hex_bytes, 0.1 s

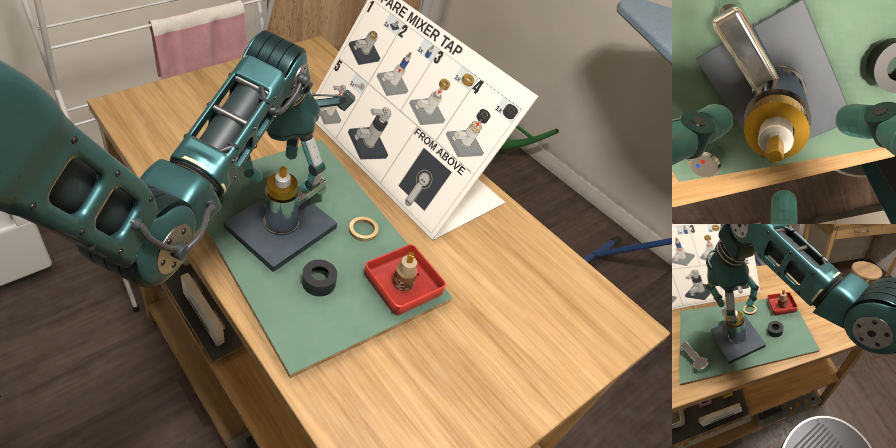R -23 623 682, 0 100 0, -20 0 -98, 72, tips 0 -45 152, 39 23 152, -37 21 152. Base. Camera 778, 7 73 68, 100 -9 0

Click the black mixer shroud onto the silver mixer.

89B8A485E80580382C7B58008008007EE7FA7F9800800800800800800
